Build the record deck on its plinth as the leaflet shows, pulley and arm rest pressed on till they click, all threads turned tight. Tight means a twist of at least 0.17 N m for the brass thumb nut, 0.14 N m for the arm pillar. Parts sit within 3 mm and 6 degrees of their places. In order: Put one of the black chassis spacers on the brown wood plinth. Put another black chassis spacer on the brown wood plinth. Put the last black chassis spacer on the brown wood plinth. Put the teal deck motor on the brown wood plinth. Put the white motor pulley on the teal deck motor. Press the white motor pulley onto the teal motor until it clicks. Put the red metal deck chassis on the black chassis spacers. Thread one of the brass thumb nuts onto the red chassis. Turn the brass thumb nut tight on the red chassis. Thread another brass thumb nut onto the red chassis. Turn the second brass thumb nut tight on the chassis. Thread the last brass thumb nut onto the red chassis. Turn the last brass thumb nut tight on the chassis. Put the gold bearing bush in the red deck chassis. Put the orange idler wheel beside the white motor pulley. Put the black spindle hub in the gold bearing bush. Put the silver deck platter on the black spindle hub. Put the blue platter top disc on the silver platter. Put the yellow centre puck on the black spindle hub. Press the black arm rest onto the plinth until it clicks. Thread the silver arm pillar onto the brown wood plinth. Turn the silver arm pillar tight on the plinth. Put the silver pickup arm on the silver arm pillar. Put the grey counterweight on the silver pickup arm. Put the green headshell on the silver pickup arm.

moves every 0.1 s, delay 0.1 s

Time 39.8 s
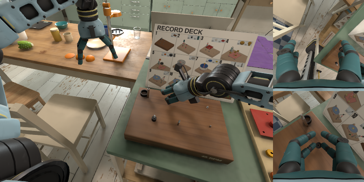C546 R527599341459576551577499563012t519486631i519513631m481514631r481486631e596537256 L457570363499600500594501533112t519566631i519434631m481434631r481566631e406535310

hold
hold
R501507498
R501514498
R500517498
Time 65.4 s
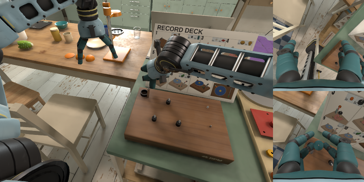C546 R509587357485577561597500524019t519482631i519517631m481519632r481481631e572536269 L457569363499600500594501533112t519566631i519434631m481434631r481566631e406535310

hold
Rm500482493r500517493
Rr500518493
hold
R500499498m500481493
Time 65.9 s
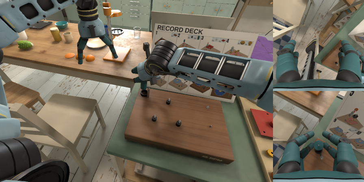C546 R502590358481577562596500529019t519482631i519517631m481519632r481481631e568538271 L457569363499600500594501533112t519566631i519434631m481434631r481566631e406535310

R501501494
R503504487501500499500r500519492
R504507485m500481492
R502509489m500480492
R501508495
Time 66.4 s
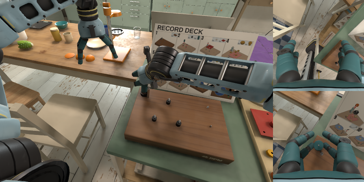C546 R503592355482576563596499529019t519482631i519517631m481519632r481481631e570537270 L457569363499600500594501533112t519566631i519434631m481434631r481566631e406535310

R500505498r500520492
hold
Rm500479491
R501499498
hold
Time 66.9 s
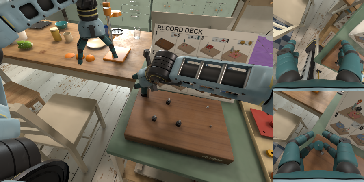C546 R503594354482576562596499529019t519482631i519517631m481519632r481481631e570538270 L457569363499600500594501533112t519566631i519434631m481434631r481566631e406535310

Rr500521492
Rm500478491
R501504499
R501508498m500478490
R500507498r500522491
R500503498
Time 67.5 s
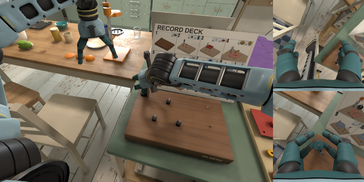C546 R503596354482576562596499529019t519482631i519517631m481519631r481481631e570539270 L457569363499600500594501533112t519566631i519434631m481434631r481566631e406535310

Rm500477490
Rr500523491
hold
Rt500494500i500507500m500483491r500517492
Rt500490500i500511500m500488493r500511493
Rm500490493r500510494
Rm500491495r500508495
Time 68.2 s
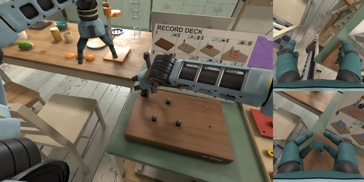C546 R503596354482576562596499529029t519477631i519522631m481519630r481481631e570539271 L457569363499600500594501533112t519566631i519434631m481434631r481566631e406535310

Rm500493496r500507496
Rm500495497r500506497
Rm500496498r500504498
Rm500497499r500503499
Rm500499500r500502500
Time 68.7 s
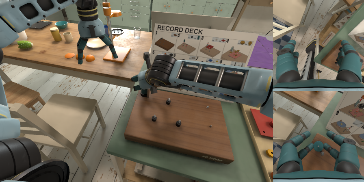C546 R503597354482576562596499529040t519472631i519528631m481520628r481480629e570539271 L457569363499600500594501533112t519566631i519434631m481434631r481566631e406535310

Rm500500501r500500501
Rm500502501r500499501
Rm500503501r500498501
R501497498m500503501r500496501
R501488498m500505501r500495501
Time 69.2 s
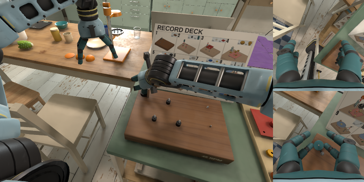C546 R503596354482576562596499529040t519472631i519528631m481522629r481478630e570539271 L457569363499600500594501533112t519566631i519434631m481434631r481566631e406535310

R502478498m500505501r500495501
R507471494500502500500m500504501
R516470488500505500500e511480491
R531476478499516500500
R545484470498528500500r500499500
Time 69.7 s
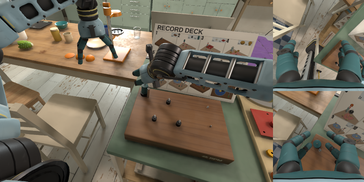C546 R505589353483576563596499527040t519472631i519528631m481527631r481473631e573534269 L457569363499600500594501533112t519566631i519434631m481434631r481566631e406535310

R556493464498536500500
R562499461497540500500
R566503461497544500500
R567505462497547500500
R568506464497549501500e509492490
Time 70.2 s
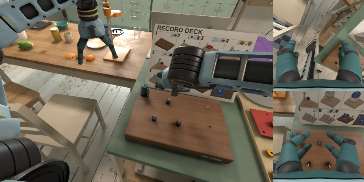C546 R531584338516578561597500474040t519472631i519528631m481528631r481472631e583525261 L457569363499600500594501533112t519566631i519434631m481434631r481566631e406535310

R569506466497552501500
R570508467497554501500
R570510468497555501500
R570513468498554502500
R570516468498552502500
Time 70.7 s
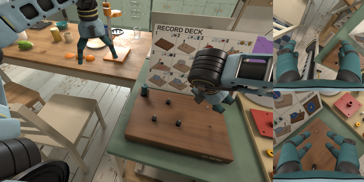C546 R563588323551581529549501413040t519472631i519528631m481528631r481472631e589524256 L457570363500600500594501533112t519566631i519434631m481434631r481566631e406535310

R570519467499550502500
R569521467499549502500
R568523467500547502500e521516487
R568524466500546501500
R569524466501547501500
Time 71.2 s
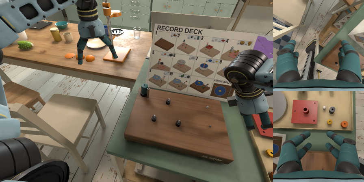C546 R594596309553584486474500404040t519472631i519528631m481528631r481472631e599530250 L457569363499600500594501533112t519566631i519434631m481434631r481566631e405535310

R568524466501548501500
R564522468502549501500
R557518471502549501500
R545510477502548500500
R532504484502544500500
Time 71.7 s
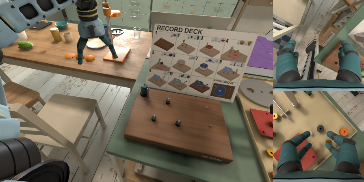C546 R623606294526586456415499448040t519472631i519528631m481528631r481472631e607540244 L457569363499600500594501533112t519566631i519434631m481434631r481566631e405535310

R517502492502531499500
R507503498501518499500
R501503500
hold
hold
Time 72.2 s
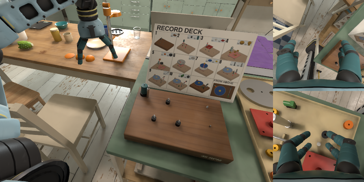C546 R631608291504587450400500491040t519472631i519528631m481528631r481472631e607545246 L457569363499600500594501533112t519566631i519434631m481434631r481566631e405535310

hold
R499508498t500505500i500495500m500495500r500505500
R499516498
R499520498t500505500
R499517499t500501500m500499500r500501500
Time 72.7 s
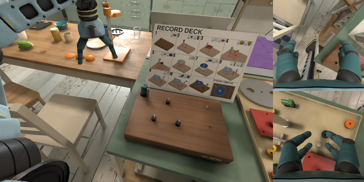C546 R631611291505586450400500491034t519476631i519525631m481525631r481475631e607546246 L457569363499600500594501533112t519566631i519434631m481434631r481566631e405535310

R499511499t500505499i500492498m500492498r500508498
Rt500502500i500497500m500498500r500502500
Rt500506499i500492498m500492498r500508498
Rt500499501i500501501m500502501r500499501
Rm500502501
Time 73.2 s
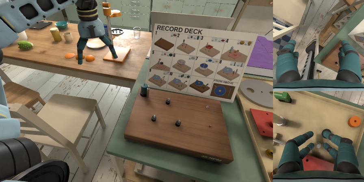C546 R631616291505586450400500491020t519481630i519518630m481518630r481482630e607549247 L457569363499600500594501533112t519566631i519434631m481434631r481566631e405535310

Rt500503500i500498501m500498501r500502501
Rt500505500
Rt500505500i500496500r500504500
Rt500501500i500499500m500499500r500501500
R500500498t500503499i500494499m500494499r500506499
Rt500501500i500498500m500498500r500502500
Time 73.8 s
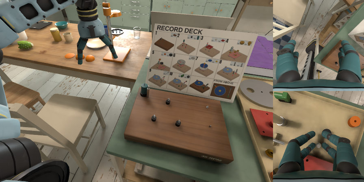C546 R631616291505587450400500491015t519485631i519516631m481516631r481484631e607549247 L457569363499600500594501533112t519566631i519434631m481434631r481566631e405535310

Rt500503499i500496499m500497499r500504499
Rt500505499i500495498m500494498r500506498
hold
Rt500498501i500502501m500500501r500500501
Rr500499501
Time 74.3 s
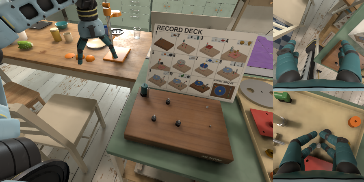C546 R631616291505587450400500491004t519490630i519510629m481514630r481487630e607549247 L457569363499600500594501533112t519566631i519434631m481434631r481566631e405535310

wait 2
Rt500501500m500499500r500501500
Rt500504499i500495499m500494498r500507498
R500498499t500505498i500492498m500491497r500509497
R500489499t500505498i500492497r500509496
R500478499t500498501i500503501m500499500r500501500
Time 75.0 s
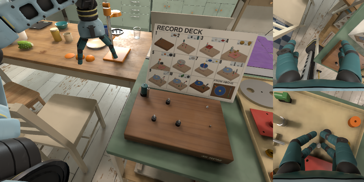C546 R631616291505587450400500491004t519489630i519510630m481514631r481487631e607549247 L457569363499600500594501533112t519566631i519434631m481434631r481566631e405535310

R499471498i500505502
R499471498
R500479498m500498500
hold
Rm500497499
